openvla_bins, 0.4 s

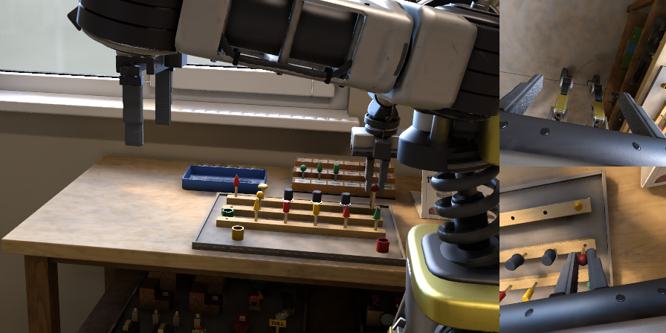R 259 41 1346, -3 93 38, 100 5 -3, 14. L -128 -53 831, -4 96 28, 16 -27 95, 110. Base. Camera 502, 4 -96 -28

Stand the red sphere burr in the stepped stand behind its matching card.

95 91 163 128 130 128 20 128 128 128 128 128 128 255 128 128 128
